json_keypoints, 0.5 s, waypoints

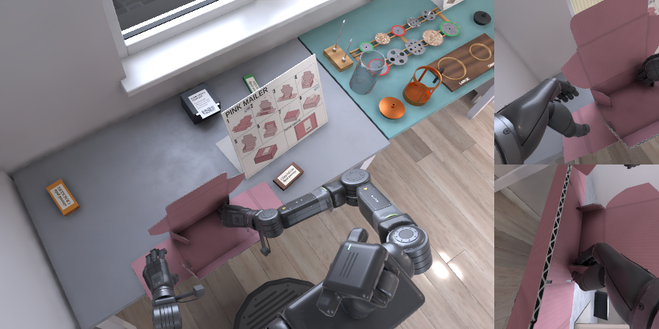R 459 24 20, 56 -24 -79, 43 90 3, 0, tips 14 45 121, 22 57 125, 4 57 124, -12 57 121, -28 56 110. L 389 293 131, 30 -30 -91, -95 3 -32, 66, tips 15 -6 125, 21 -87 125, 4 -88 125, -12 -88 122, -27 -87 110. Base. Camera 42 315 1428, 34 -29 -89, -56 -83 5
{"right": {"points": [391.4, 52.9, 115.2, 454.5, 15.4, 19.8, 463.0, 33.4, 20.4], "thumb": [13.7, 45.0, 121.3], "index": [21.6, 56.8, 124.7], "middle": [4.1, 56.6, 124.0], "ring": [-12.2, 56.7, 120.7], "little": [-28.4, 55.6, 109.8]}, "left": {"points": [353.2, 328.7, 239.3, 348.3, 294.2, 116.5, 430.0, 291.5, 144.5], "thumb": [15.3, -6.1, 124.6], "index": [21.1, -87.3, 125.3], "middle": [4.1, -87.8, 125.2], "ring": [-12.1, -88.0, 122.0], "little": [-27.0, -86.9, 109.8]}, "base": [0.0, 0.0, 0.000]}

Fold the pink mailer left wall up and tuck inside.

{"right": {"points": [391.4, 50.3, 104.3, 452.6, 12.0, 7.9, 461.2, 30.0, 8.3], "thumb": [19.8, 71.9, 106.2], "index": [20.0, 39.4, 116.8], "middle": [4.2, 49.2, 120.3], "ring": [-11.9, 55.1, 120.1], "little": [-26.6, 53.6, 109.1]}, "left": {"points": [279.6, 372.9, 161.3, 320.2, 348.8, 42.7, 388.0, 353.8, 96.7], "thumb": [15.6, -5.9, 124.6], "index": [21.1, -87.5, 125.3], "middle": [4.1, -88.2, 125.2], "ring": [-12.1, -88.1, 122.0], "little": [-27.7, -89.9, 108.4]}, "base": [-0.1, 0.0, 0.001]}
